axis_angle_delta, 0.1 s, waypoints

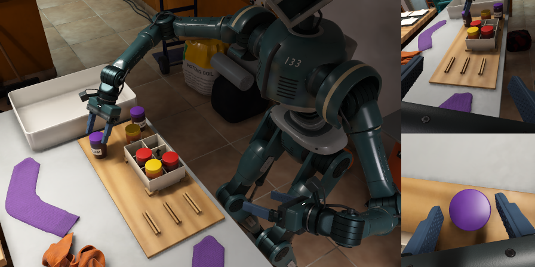R 604 -308 101, 47 16 -87, 34 -94 1, 68. L 392 295 236, 32 -90 -29, -90 -18 -41, 110. Base. Camera 852 754 993, -40 -64 -65, -85 53 0

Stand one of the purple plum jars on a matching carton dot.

right position: 0.0 0.0 -1.6
left position: 0.1 -0.1 0.0
base: 0.0 0.0 0.0
